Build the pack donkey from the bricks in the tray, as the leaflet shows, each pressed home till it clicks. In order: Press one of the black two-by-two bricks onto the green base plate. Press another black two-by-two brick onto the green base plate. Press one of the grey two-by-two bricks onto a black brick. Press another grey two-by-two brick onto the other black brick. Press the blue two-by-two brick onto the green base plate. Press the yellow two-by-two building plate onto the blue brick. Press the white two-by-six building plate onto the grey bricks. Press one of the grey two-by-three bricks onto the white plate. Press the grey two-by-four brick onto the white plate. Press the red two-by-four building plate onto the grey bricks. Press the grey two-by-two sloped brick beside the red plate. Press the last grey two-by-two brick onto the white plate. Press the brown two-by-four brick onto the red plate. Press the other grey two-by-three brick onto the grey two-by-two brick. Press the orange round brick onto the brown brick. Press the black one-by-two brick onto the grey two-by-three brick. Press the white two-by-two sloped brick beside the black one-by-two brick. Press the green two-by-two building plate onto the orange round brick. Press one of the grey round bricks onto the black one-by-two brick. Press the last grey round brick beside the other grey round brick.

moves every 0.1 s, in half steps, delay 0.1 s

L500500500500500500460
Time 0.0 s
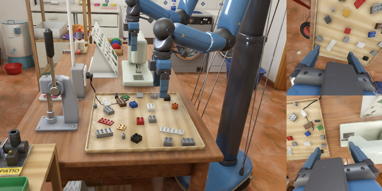C526 R489591573500600500483500599094e554557612 L518604471500600500483500599094e584562512

R505506487 L498502499501508498460
R511516468 L495508496500522494460
R530532454 L493516491500538489500
R550548447 L490522487500552485500
R575556460 L487524484497560481462
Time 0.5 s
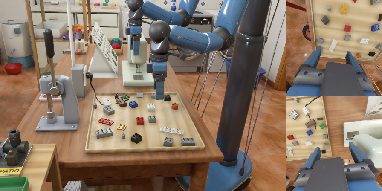C526 R493596565500600500483500599094e555557610 L517607469506600500504500600074e581561511

R595558481 L488524482495564481500
R605558503 L488524482493566482500
R607556519 L486524481490566483500
R601552538 L484524482487566484500
R591546558 L483524480487566486500
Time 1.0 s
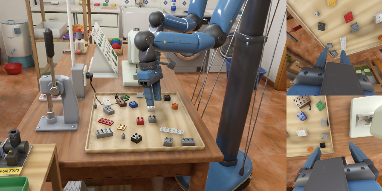C526 R520612564500600500483500599094e573563618 L513614464520597485561500579043e573558509

R580540579 L481526479484566487500
R567532593 L481526479482566490500
R553524605 L479526478482566492500
R541520613 L479524478481566494500
R526516618 L476524479479566498500
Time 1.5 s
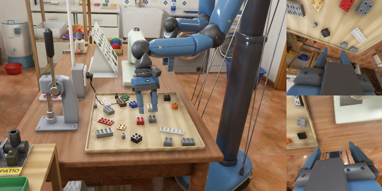C526 R537621585500600500483500599094e595564640 L508621459514591461594499534043e573559512

R513510618 L475524481480566500500
R506506613 L473524482480568502500
R503506606 L473526482480566507500
R500504587 L474526485482564507500
R500504561 L475522487484560508500
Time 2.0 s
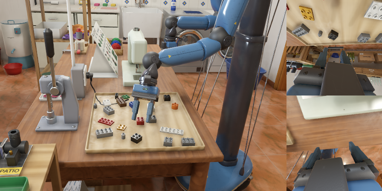C526 R542624618500600499483501599094e617558641 L500628453480581445594500466043e582562516

R500502535 L478522491487548510500
R498500514 L487528495492530508500
L494522498496514505500
R497500501 L498510499
hold
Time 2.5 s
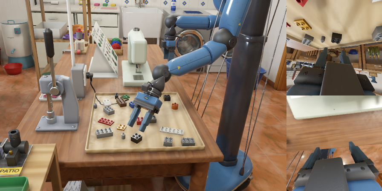C526 R542624625500600500483500599094e621557635 L496635452459574447578500438043e587563516

hold
L500502500
L500522500
L500542500
L500548500
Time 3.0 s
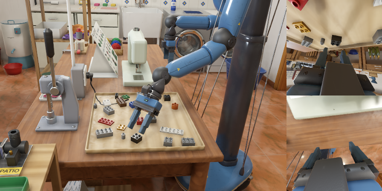C526 R542624625500600500483500599094e621557635 L496638452459574447579500438043e586563516

L500540500
L500524500
hold
hold
L502498501500500500476
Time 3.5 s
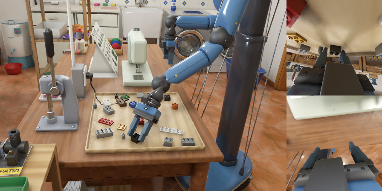C526 R542624625500600500483500599094e621557635 L495645451459574447579500438043e582562513

hold
hold
hold
hold
hold
hold
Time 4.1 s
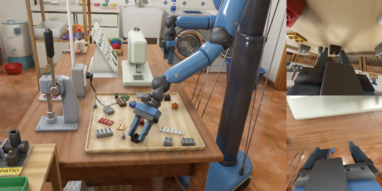C526 R542624625500600500483500599094e621557635 L496645451459574447579500438033e582562514

hold
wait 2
L500478500
L500452500
L506428496500498500500
L512412492500494500500
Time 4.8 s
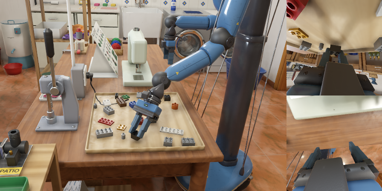C526 R542624625500600500483500599094e621557635 L496640451459574448579500438030e585563515

L522402483500486500500
L533396473500478500500
L541394465500472500500
L543392464498470499500
L546392463498470499500
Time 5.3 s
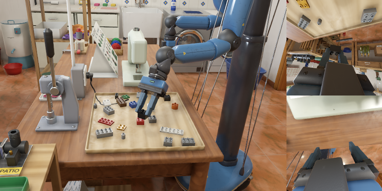C526 R542624625500600500483500599094e621557635 L503613446466574442587501451030e592564518

L548392464500470500500
L544400467500470500500
L538412471499474497500
L529432478499480497500
L520456484500486500500
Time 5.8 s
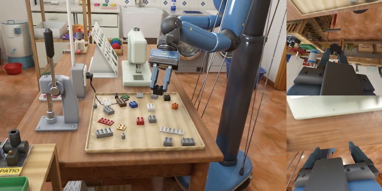C526 R542624625500600500483500599094e621557635 L514588438481574436596501472030e590564516

L508478490500492500500
L502492494
L501498498
hold
hold
